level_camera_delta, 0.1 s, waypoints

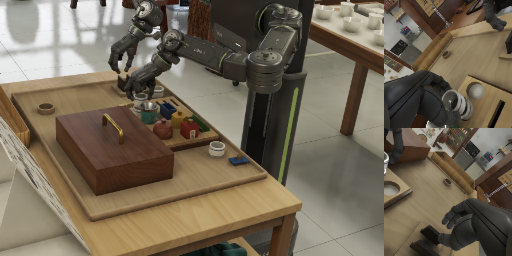R -169 724 1780, 0 100 0, -87 0 -49, 16, tips 13 25 104, 20 54 105, 5 54 105, -9 34 56, -18 33 50. L -92 729 1590, 0 100 0, 99 0 16, 37, tips 12 -15 104, 20 -65 105, 5 -64 105, -9 -36 47, -19 -35 43. Base. Camera 1614, 4 46 89, 100 -9 0

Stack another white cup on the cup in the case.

R501499500500500500501t500500500i500500500m500501500r500500500l500500500 L500500500505500502486t501488498i499507499m500506498r501501500l500500500 B500500500
